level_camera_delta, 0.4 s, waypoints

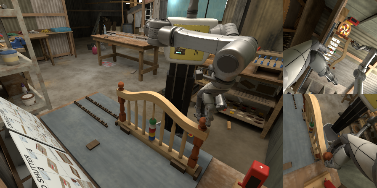R 229 338 424, 1 94 -34, 1 34 94, 34, tips 14 25 134, 25 74 136, 7 76 136, -11 43 71. L 409 560 842, -61 -77 -19, 39 -50 77, 104, tips 9 10 133, 25 -112 135, 6 -113 135, -11 -113 131. Base. Camera 1395, 1 49 87, 100 -2 0

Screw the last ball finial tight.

R499500500500463501480t500504500i500497500m500494500r500500500 L500500500500500500500 B500500500
